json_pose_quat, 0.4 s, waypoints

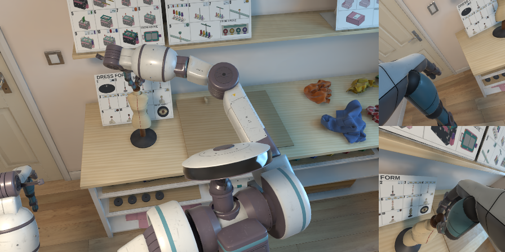R 868 82 1200, 1 1 -100, 54 -84 0, 15, tips 18 41 152, 34 78 154, 9 74 153. L 503 597 1106, 0 0 -100, -100 0 0, 119, tips 22 14 152, 30 -130 154, 6 -130 154. Base. Camera -305 301 2150, 63 -27 -73, -38 -92 1
{"right": {"position": [0.868, 0.082, 1.200], "rotation": [0.002, -0.959, -0.283, -0.005], "gripper": 0.015, "thumb": [0.018, 0.041, 0.152], "index": [0.034, 0.078, 0.154], "middle": [0.009, 0.074, 0.153]}, "left": {"position": [0.503, 0.597, 1.106], "rotation": [0.000, 0.707, -0.708, 0.001], "gripper": 0.119, "thumb": [0.022, 0.014, 0.152], "index": [0.030, -0.130, 0.154], "middle": [0.006, -0.130, 0.154]}, "base": [0.000, 0.000, 0.000]}

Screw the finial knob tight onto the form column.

{"right": {"position": [0.868, 0.083, 1.200], "rotation": [-0.002, -0.980, -0.199, -0.002], "gripper": 0.000, "thumb": [0.027, 0.066, 0.143], "index": [0.031, 0.067, 0.150], "middle": [0.009, 0.064, 0.150]}}
